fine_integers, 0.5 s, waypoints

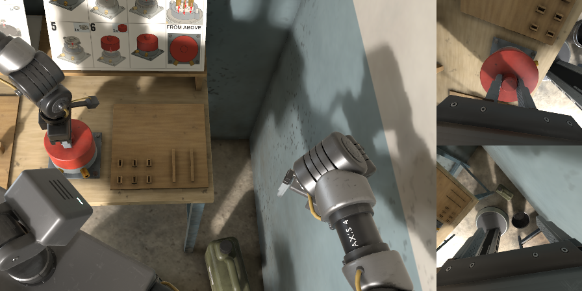R 401 -374 341, 0 0 -100, 0 -100 0, 110. L 366 226 112, 0 0 -100, -82 -57 0, 31. Camera 17 -257 1210, 43 11 -90, 44 -89 10
40112,-37392,34123,-31413,4,1,11000,36594,22568,11230,27853,-14512,1,3104

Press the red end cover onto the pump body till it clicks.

40150,-37397,34113,-31414,7,7,11000,36612,22506,10151,27832,-14504,-43,0
